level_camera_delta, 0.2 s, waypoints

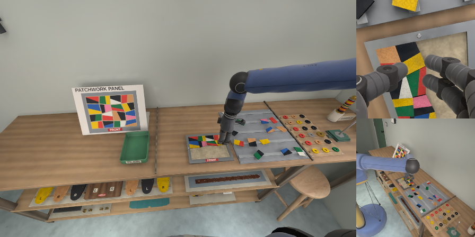R 253 665 505, 0 100 0, -17 0 -98, 21, tips 0 -22 177, 15 21 178, -15 21 178. Base. Head -5 45. Camera 725, 0 71 71, 100 0 0

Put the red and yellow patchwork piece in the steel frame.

R553498498500510500501t500500500i500500500m500499500 B500500500
